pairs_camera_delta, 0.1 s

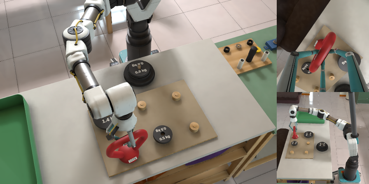R -46 182 1067, 1 57 82, -48 -72 50, 32, tips 0 -22 199, 19 11 199, -19 11 199. Base. Camera 1112, -1 -57 -82

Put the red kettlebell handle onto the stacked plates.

position x=+0 y=+0 z=+1 rotation rx=+0.0 ry=+0.1 rz=-0.1 grip=-18 thumb thumb_x=+0 thumb_y=+9 thumb_z=+0 index index_x=-7 index_y=-4 index_z=+0 middle middle_x=+7 middle_y=-3 middle_z=+0 | base forward=+0 left=+0 turn_left=+0.0
